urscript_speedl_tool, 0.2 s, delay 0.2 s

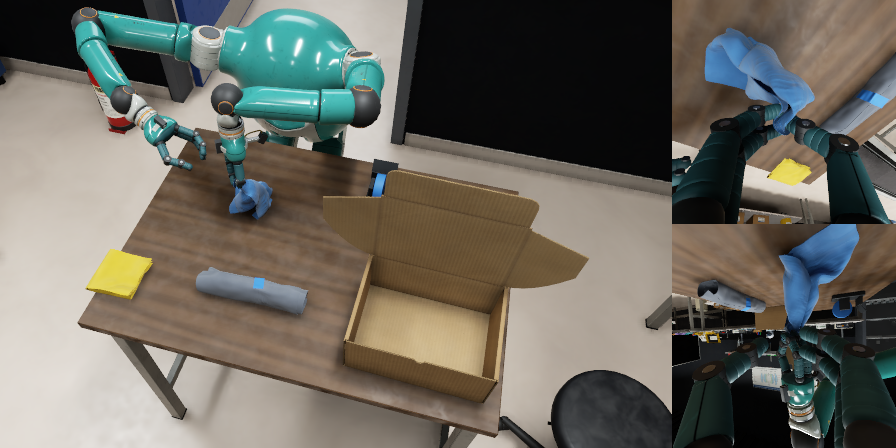R -359 1022 967, 77 38 -52, 56 0 83, 34, tips 0 -26 146, 12 25 147, -12 25 147. L -236 1023 890, -2 99 -15, 34 -14 -93, 0, tips 0 8 142, 12 -9 145, -12 -6 144. Base. Camera 1184, 1 80 60, 100 -1 0

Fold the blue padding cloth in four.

speedl(in_tool([0.000, 0.000, 0.000, 0.00, 0.00, 0.00]), a=5) # right
rq_move(185) # right
set_thumb([0.000, 0.000, 0.000]) # right
set_index([0.000, 0.000, 0.000]) # right
set_middle([0.000, 0.000, 0.000]) # right
speedl(in_tool([0.023, 0.030, -0.114, -0.22, -0.13, 0.29]), a=5) # left
rq_move(255) # left
set_thumb([0.000, 0.000, 0.000]) # left
set_index([0.000, 0.000, 0.000]) # left
set_middle([0.000, 0.000, 0.000]) # left
set_base([0.000, 0.000, 0.00])
